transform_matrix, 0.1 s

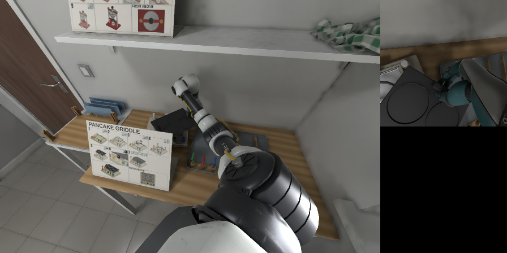R 469 -545 1000, 13 44 -89, -24 -85 -46, 11, tips 15 36 125, 23 61 126, 5 61 125, -10 43 55, -22 41 51. Base. Head -49 46. Camera 46 -68 1555, 46 -52 -72, -75 -66 0
matrix: 0.962 -0.239 0.132 0.469 -0.273 -0.854 0.442 -0.545 0.008 -0.461 -0.887 1.000; gripper: 0.011; thumb: 0.015 0.036 0.125; index: 0.023 0.061 0.126; middle: 0.005 0.061 0.125; ring: -0.010 0.043 0.055; little: -0.022 0.041 0.051
base: 0.000 0.000 0.000
head: -0.850 0.800

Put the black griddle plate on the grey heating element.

matrix: 0.911 -0.359 0.203 0.482 -0.412 -0.801 0.434 -0.539 0.007 -0.479 -0.878 1.001; gripper: 0.000; thumb: 0.018 0.067 0.112; index: 0.020 0.041 0.118; middle: 0.006 0.046 0.118; ring: -0.010 0.044 0.055; little: -0.021 0.041 0.051
